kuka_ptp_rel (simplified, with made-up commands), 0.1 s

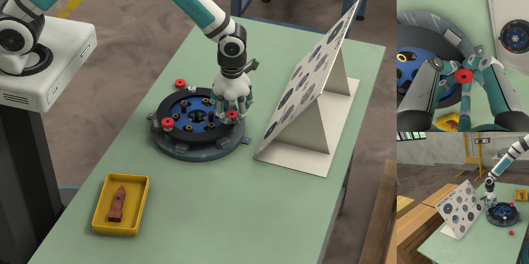R joints -14 39 100 0 41 92, 594 137 887, 0 0 -100, 21 -98 0, 27, tips 0 -21 146, 18 -12 145, 19 13 146, -6 21 146, -20 -1 145. Torso joints 698. Base. Camera 963 -1196 2108, -24 69 -68, 95 31 -2

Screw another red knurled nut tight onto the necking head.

GRIP(12.1)
